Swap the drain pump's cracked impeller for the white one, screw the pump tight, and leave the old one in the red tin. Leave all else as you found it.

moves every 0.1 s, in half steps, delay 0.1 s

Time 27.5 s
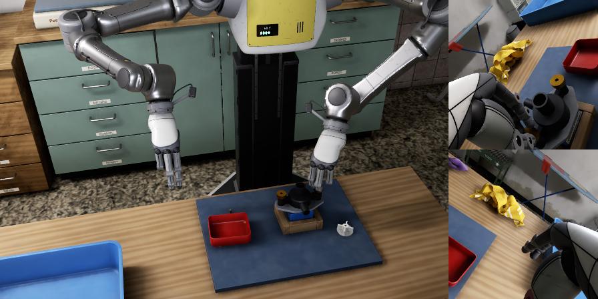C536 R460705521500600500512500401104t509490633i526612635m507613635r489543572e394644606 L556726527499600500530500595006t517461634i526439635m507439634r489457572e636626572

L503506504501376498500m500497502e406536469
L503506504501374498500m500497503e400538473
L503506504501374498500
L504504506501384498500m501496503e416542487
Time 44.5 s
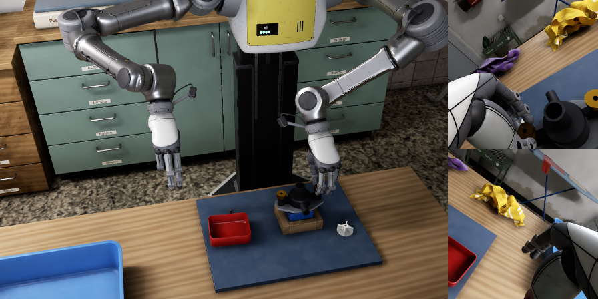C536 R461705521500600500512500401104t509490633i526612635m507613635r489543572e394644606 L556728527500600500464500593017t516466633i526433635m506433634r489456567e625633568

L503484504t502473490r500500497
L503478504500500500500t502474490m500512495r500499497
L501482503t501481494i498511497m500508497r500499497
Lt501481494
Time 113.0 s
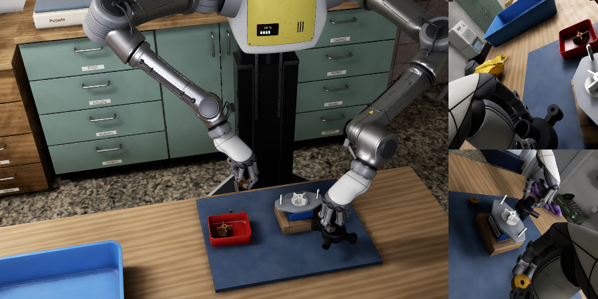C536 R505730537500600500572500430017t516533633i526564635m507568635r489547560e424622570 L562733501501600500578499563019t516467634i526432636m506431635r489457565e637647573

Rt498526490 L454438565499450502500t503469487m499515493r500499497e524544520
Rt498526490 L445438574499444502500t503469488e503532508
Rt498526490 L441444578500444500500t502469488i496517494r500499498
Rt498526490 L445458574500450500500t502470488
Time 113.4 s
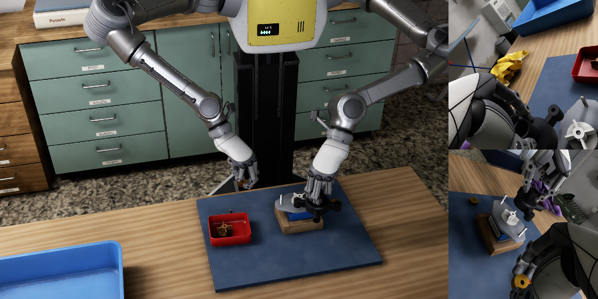C536 R505730537500600500572500430017t516533633i526564635m507568635r489547560e424622570 L552721514500600500549500587018t516467634i527432635m506432635r489456562e643654577

Rt498526490 L456476561500460500500t502469487m500514494r500499499
Rt498526490 L472490540500474500500t502469487r499498499
Rt498526490 L489498519503488499500t502469487
Rt498526490 Lt502470488
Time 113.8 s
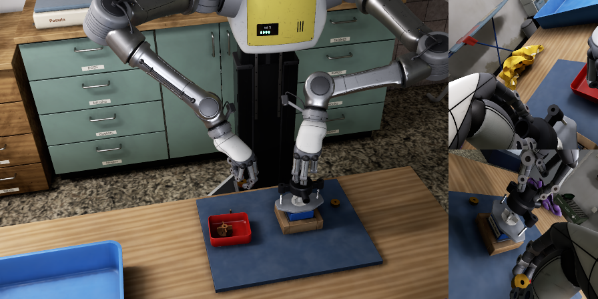C536 R505730537500600500572500430017t516533633i526564635m507568635r489547560e424622570 L543716525500600499526501597018t516466634i526432636m506432635r489454560e637658576

Rt498526490 Lt502470488
Rt498526490 L503498504500500500500t502470488
Rt498526490 L501502503500496500500t502470488
Rt498526490 L502510501500488500500t502470488
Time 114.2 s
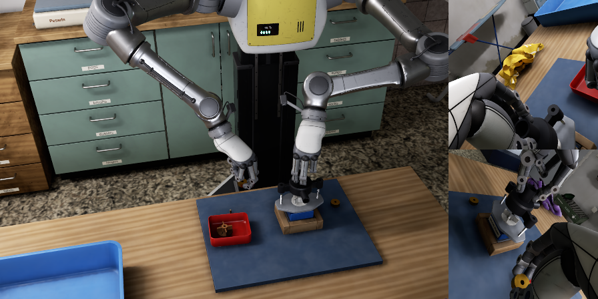C536 R505730537500600500572500430017t516533633i526564635m507568635r489547560e424622570 L543716525500600500525500597018t516467634i526432636m506432635r488453560e636659575

Rt498526490 L500514500500486500500t502470488
Rt498526490 L500514500t502470488
Rt498526490 L502514501t501470488
Rt498526490 L504514502t501470488
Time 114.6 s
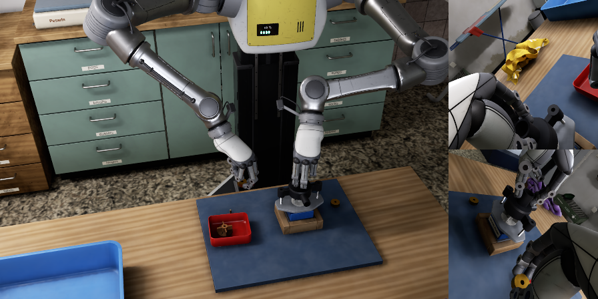C536 R505730537500600500572500430017t516533633i526564635m507568635r489547560e424622570 L543720524500600500519500598018t516467634i526432636m506432635r488453560e634661575

Rt498526490 L503512504t501470487
Rt498526490 Lt501470487
Rt498526490 Lt501470487
Rt498526490 Lt501470488
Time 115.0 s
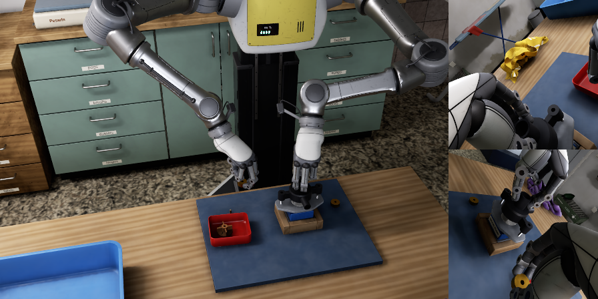C536 R505730537500600500572500430017t516533633i526564635m507568635r489547560e424622570 L543722524500600500519500598018t516466633i526432636m506432635r488453560e634663576

Rt498526490 Lt501470488i497518493
Rt498526490 L501504503t501470488
Rt498526490 L501512503t501470488
Rt498526490 L501520503t501470488
Rt498526490 L501520503t501470488e497506501
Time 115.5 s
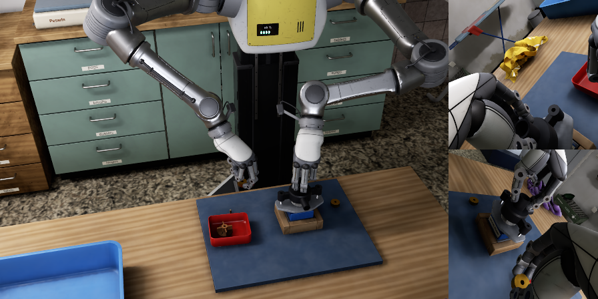C536 R505730537500600500572500430017t516533633i526564635m507568635r489547560e424622570 L543723524500600500519500598018t516467633i527432635m506432635r488453560e634664576

Rt498526490 L501518503t501470488
Rt498526490 L502512501t501470488
Rt498526490 L501508503t500470488
Rt498526490 Lt501469488
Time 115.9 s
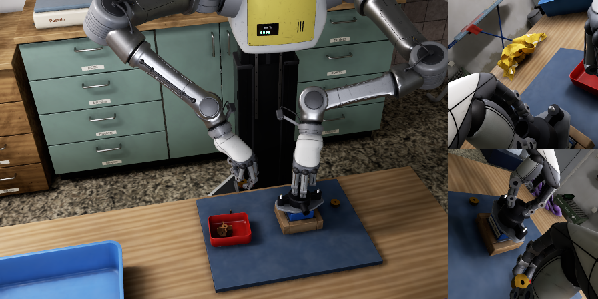C536 R505730537500600500572500430017t516533633i526564635m507568635r489547560e424622570 L543727524500600500519500598018t516467634i527433635m506432635r488453560e633666576

Rt498526490 Lt500469488
Rt498526490 Lt500469488
Rt498526490 Lt500470488i496516494m500512495
Rt498526490 Lt500485496i498508498m500506498
Rt498526490 Lt500499500i501500500m500501500
Rt498526490 L503502504t500501500i501500500m500499500
Rt498526490 Li500499500
Rt498526490 L501500503t500500499m500499500
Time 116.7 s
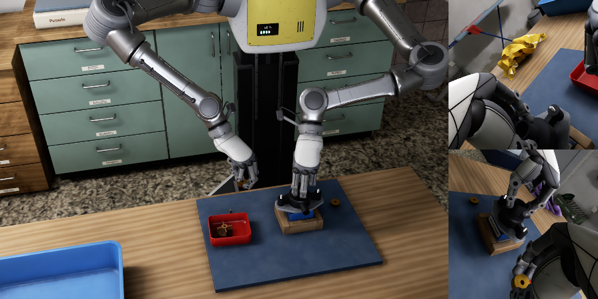C536 R505730537500600500572500430017t516533633i526564635m507568635r489547560e424622570 L543727524500600500519500598021t515469634i527432635m506431635r488453560e633666576

Rt498526490 L501494503t500501500i500498500m500499500
R512494497t498526490 L501480503t499504500i500494500m500494500r500501501
R529488485t498526490 L503460504t499508500i499490500m500489500r500502505
R551480471t498526490 L519452511t498510500i499489500m500488500r501503507
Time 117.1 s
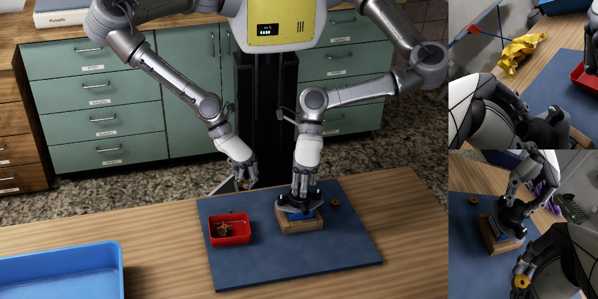C536 R506730537500600500572500430017t516533633i526564635m507568635r489547560e424622570 L543726524500600500519500598026t515471634i527429635m506429635r488453560e633665576

R567472461t498526490 L545456521t498510500i499489500m500489500r501503507
R578468457500498500500t498526490 L570482531500498500500t499507500r500501506e563482525
R579468455t496518494i498493498m499487495 L580514538r500500504
R570472460t496517495m499488495 L579542539
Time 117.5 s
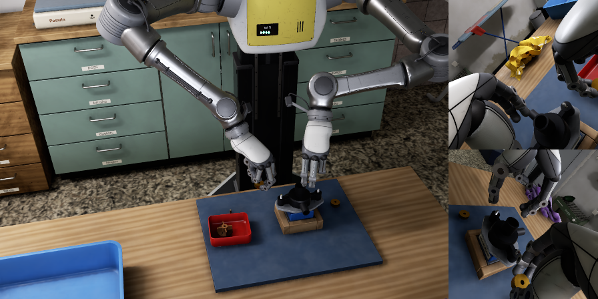C536 R519725529500600500572500431017t516533633i526564635m507568635r489547560e436618563 L551719528500600499518500598051t513482634i526416636m506415635r489457569e642660579

R555478468t496518495 L573560537500498500500
R534486480t496518494e543486485 L561570531
R512492493t496519494i499494498 L550578526
Rt496519494 L533574518e517536530
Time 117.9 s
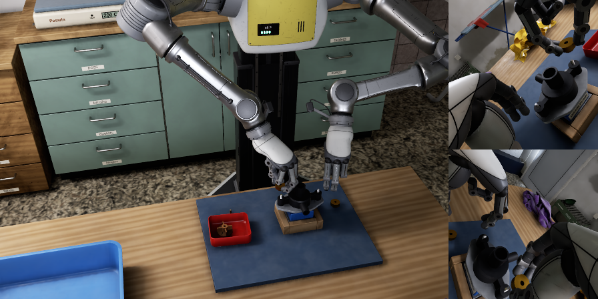C536 R531720522500600500572500431017t516532634i525564635m506567635r489547560e449614558 L566730535500600499517501599053t513484634i526415636m506414635r489456571e655667589

Rt496519494 L517560510500498500500e503530517
Rt496519494 L506536505
Rt496519494 L501516503
Rt496519494
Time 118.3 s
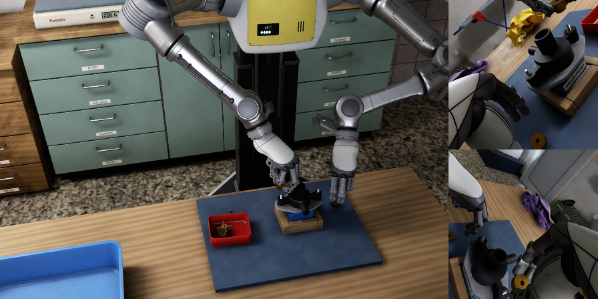C536 R531720521500600500572500431017t516532634i526564635m506568635r489547560e449613558 L571743537500600500516500599053t513484634i526415636m506414635r489456571e657673595

Rt496519494
Rt496519494
Rt496519494
R500498504t496519494
R499498506t496519494 L500496500
Rt496519494
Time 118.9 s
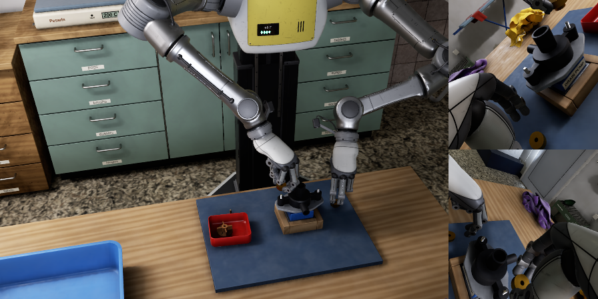C536 R531720522500600500572500431017t516532634i526564635m506568635r489547560e449614558 L571744537500600500516500599053t513484634i526415636m506414635r489456571e657674595

Rt495519494
R500498504t495519494
Rt495519494
R500502504t495519494 L499504502t500497500i500502500m501501500
R502516505t495519494 L502522501t501494500i500506500m501505500
R504530506t495519494 L504538502t501491500i500509500m500508500
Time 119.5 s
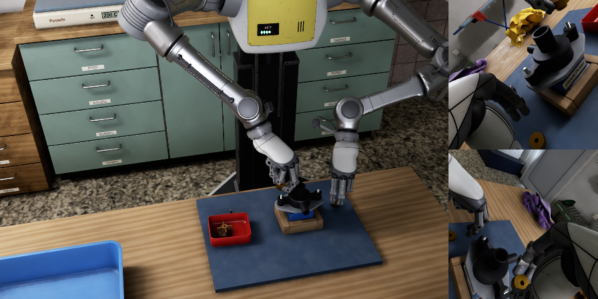C536 R531721522500600500572500431017t516532634i526564635m506568635r489547560e448614558 L571744537500600499516501599051t513483634i526416636m507415635r489456571e657674595

R503530504t495519494 L504540502t502489501i500511500m500510501
R501522503t495519494 L501532503500500500500t502490501i500511500m500511501
R500514504t495519494 L499518502t502491500i500511500m500511500
R500510504t495519494 L499510502t501496500i500506500m500506500
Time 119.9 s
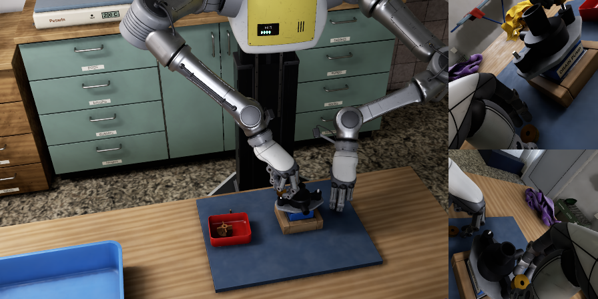C536 R531727522500600500572500431017t516532634i526564635m506568635r489547560e449619557 L572752537500600500516500599026t515471635i526429636m507427636r489456571e656679597

R498508504t495519494 Lt500501500i500505500m500505500
R499506502t495519494 L501500503t501493498i499504499m500503499
Rt495519494 L501496503t502481494i498509497m499508496r500500497
Rt495522492i499492497m500487494 L500490504t503469488i498513495m499511494
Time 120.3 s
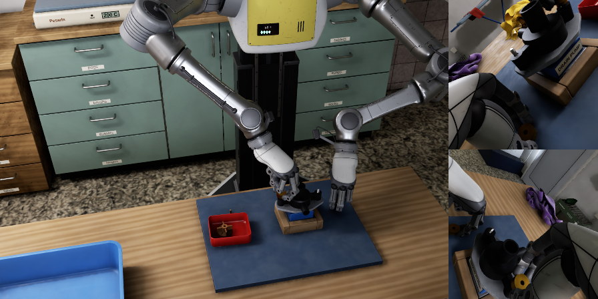C536 R531728522500600500572500431017t516532634i526564635m506567635r489547560e449621556 L572753537500600500516500599020t515469634i526433636m507433635r489456571e655680597

Rt496525491i498491497m500486494 L497468505t503470488i498515494m499512494r500500497e505478489
Rt497528489i498490496m499485493 L497444512t502478493i498512496m500509497r500500497e509464486
Rt497528489 L496422522t502479493i497513495m500510496r500500497e513456486
Rt496528489 L493410530t502479493r500500497
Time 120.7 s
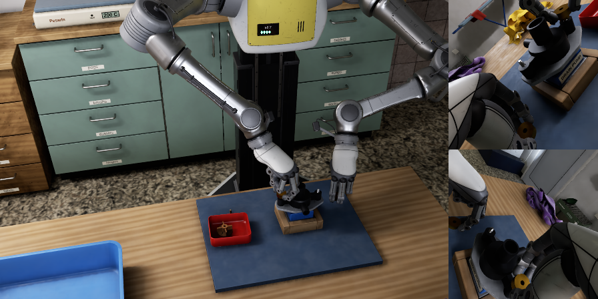C536 R531728522500600500572500431017t516533634i526564635m506567635r489547560e449621556 L571745539500600499516501599017t516466634i526433636m506433635r489456567e657676596

Rt496527489 L493418530t502475491i498514495m500511495r500499497
Rt496527490m500484493 L494436522t502472490i498516495m500512495r500499497
Rt496527490 L498466513t503471488i498516494m499513494r500499497
Rt496527490 Lt502471488
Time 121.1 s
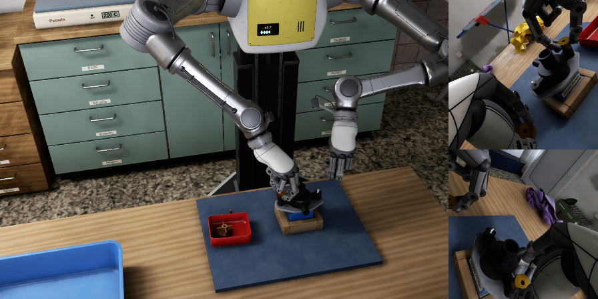C536 R531728522500600500572500431016t516533634i526564635m506567635r489547560e449621556 L570730544500600499516501599017t516466634i526433636m507433635r489455563e660668594

Rt496527489 Lt502472489r500499498
Rt496527489 Lt502473490m500512495
Rt496527489 Lt502473490r500498499
Rt496527490m500485493 Lt502474490i497515495
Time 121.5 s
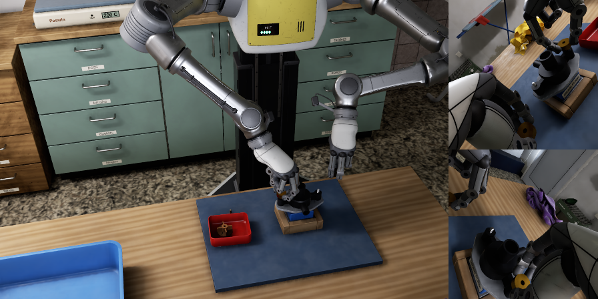C536 R531728522500600500572500431017t516533633i526564634m506567635r489547560e449621556 L570729544500600500516500599016t516466634i527434635m506433635r489454560e660667594

R498502504502520501500t496527490 Lt502475491m500511495
R499502502502552501500t496527490 Lt501476491i497514495
R499502502500574500500t496527490 Lt501476492m500510496
R499502502497580501500t496527490 Lt501477492
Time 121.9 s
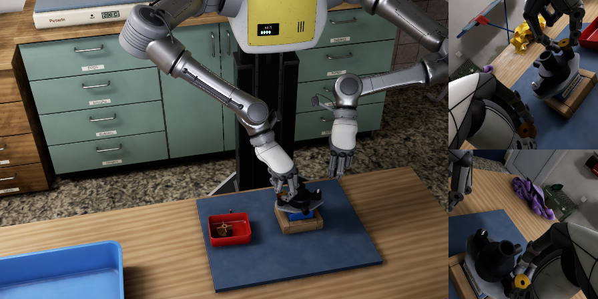C536 R531728522500600501554501416017t516533633i526564634m507568635r489547560e447625556 L570729544500600500516500599017t516466634i527433635m507433635r489453560e660667594

R499500502497580501500t496527490e544538481 L499498502t501477492i497513495
R499500502499580502500t496527490 Lt501477492
R498500504500562500500t496527490 Lt501477492
R498500504500530500500t496527490 Lt501476492
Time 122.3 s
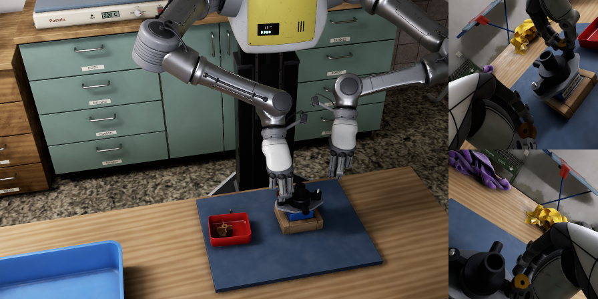C536 R531728522500600500501500400017t516533633i526564634m507568635r489547560e454633554 L571729544500600500516500599017t516467634i527434635m507433635r489453560e660667594

Rt496527490 Lt501475491i497514495
Rt496527490 Lt501474491m499511496
R498500504499500502500t496526491 Lt501474491
R497500505t497513496i499495498m499492497 Lt501474491
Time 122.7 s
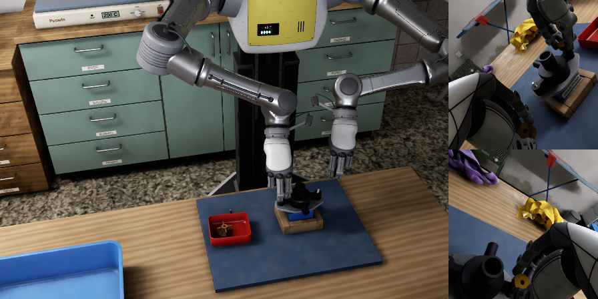C536 R531728522500600500494500400017t516533633i526564635m507568635r489547560e456635553 L570729544500600500516500599017t516467634i526434635m506433635r489453560e660667594

R495498506t500499500i500501500m500499500 Lt501475491
Rm500501500 Lt501476491m500510495
Rt500499500 Lt501476491
R497496505t500499500i499500500 Lt501477492
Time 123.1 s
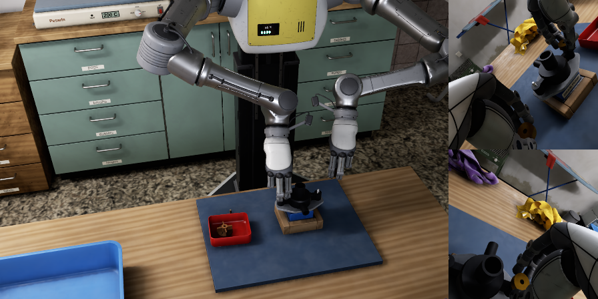C536 R531728522500600500494500400021t515531633i526566635m507570635r489547560e456635553 L570729544500600500516500599017t516467634i526434635m506434635r489453560e660667594

R497490505t500498500m500500499 Lt501476492
R498482504t499497499i500502499m500502499 Lt501475491
R496472503t500498500i500502499m500502499 Lt501475491m500510496
R498474504 Lt501475491
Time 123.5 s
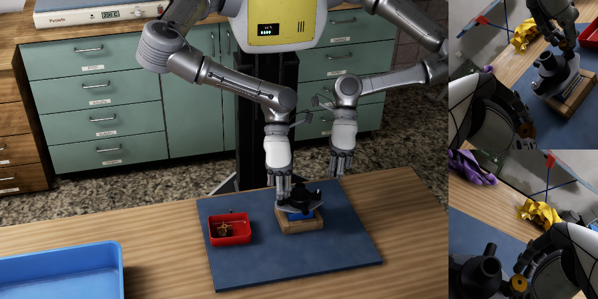C536 R531726523500600500494500400025t515529633i526568635m507572635r489547560e456634553 L570729544500600500516500599017t516467634i526434635m506434635r489453560e660667594

R499486502i500503501r500498504 Lt501475491
Ri500503501m500500501r500497507 Lt501475491
Rt500499501r500497507 Lt501476491
R499498502r500499506 Lt501476491
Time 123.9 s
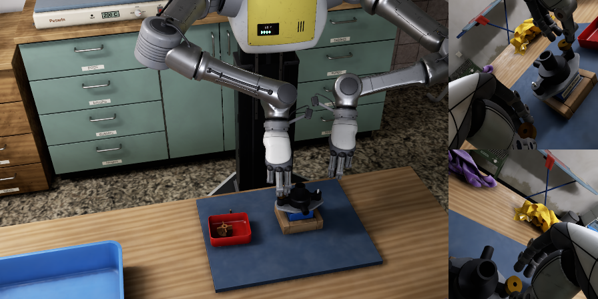C536 R531724523500600500494500400028t515529633i526572635m507573635r489544565e455632553 L570729544500600500516500599017t516467634i526434635m507433635r489453560e660667594

Rr500499504 Lt501476491
Rr500500503 Lt501476491
R499496502r500500502 Lt501476491
Lt501475491
Lt501475491
